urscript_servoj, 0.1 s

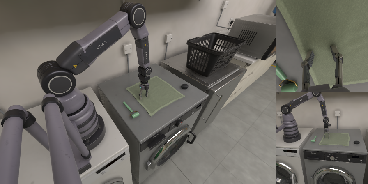R joints -5 61 109 0 10 -84, 403 37 18, 0 0 -100, 100 -1 0, 41. Camera 28 -431 575, 43 62 -66, 82 -57 0
servoj([-0.0908, 1.0636, 1.9096, -0.0028, 0.1711, -1.4653])
rq_move(142)

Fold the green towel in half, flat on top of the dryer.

servoj([-0.0906, 1.0629, 1.9099, -0.0037, 0.1720, -1.4648])
rq_move(143)
